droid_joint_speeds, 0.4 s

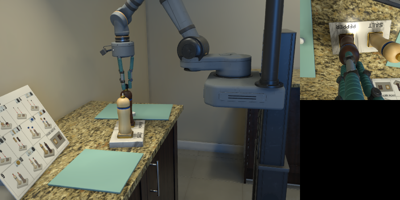R joints -13 23 19 113 -15 56 100, 531 -17 218, -1 0 -100, -83 56 0, 24. Torso joints 918. Base. Camera 35 1196 512, 29 -92 -27, -96 -29 -4

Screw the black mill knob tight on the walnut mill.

[-0.25, 0.36, 0.06, -0.10, -0.01, 0.05, 1.66, 0.72, 0.000, 0.000, 0.000, 0.000]
